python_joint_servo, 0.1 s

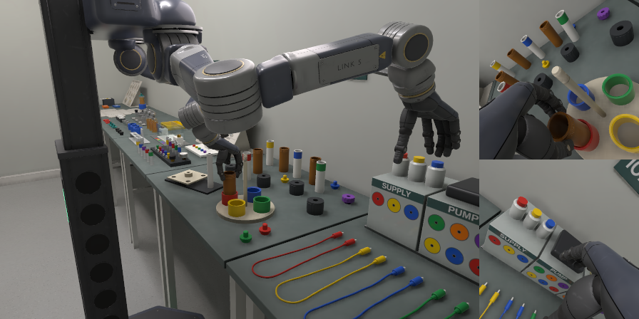R joints 91 81 -73 74 88 -68 -20, 451 -572 1063, 0 0 -100, 100 0 0, 96, tips 15 -12 123, 21 106 124, 4 106 125, -13 107 122, -28 104 102. L joints -13 71 -111 106 39 -104 136, 296 -60 892, 1 0 -100, -98 -19 -1, 35, tips 15 -22 124, 24 -72 125, 6 -72 125, -10 -43 56, -22 -42 51. Torso joints 632. Base. Camera -179 -942 1245, 48 83 -29, 86 -51 -1
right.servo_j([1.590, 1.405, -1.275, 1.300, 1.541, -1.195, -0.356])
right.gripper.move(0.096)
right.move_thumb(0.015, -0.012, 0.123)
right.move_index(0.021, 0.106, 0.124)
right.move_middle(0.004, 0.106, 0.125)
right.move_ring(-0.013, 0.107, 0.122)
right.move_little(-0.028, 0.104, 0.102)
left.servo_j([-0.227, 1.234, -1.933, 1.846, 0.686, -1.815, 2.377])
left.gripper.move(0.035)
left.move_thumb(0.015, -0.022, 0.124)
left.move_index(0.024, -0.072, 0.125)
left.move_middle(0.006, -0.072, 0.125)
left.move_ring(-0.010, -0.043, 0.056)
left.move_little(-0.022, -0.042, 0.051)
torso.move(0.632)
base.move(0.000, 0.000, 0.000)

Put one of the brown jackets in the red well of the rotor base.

right.servo_j([1.591, 1.406, -1.274, 1.301, 1.541, -1.196, -0.356])
left.servo_j([-0.228, 1.234, -1.931, 1.848, 0.686, -1.819, 2.378])
left.gripper.move(0.037)
left.move_thumb(0.015, -0.020, 0.124)
left.move_index(0.024, -0.074, 0.125)
left.move_middle(0.005, -0.074, 0.125)
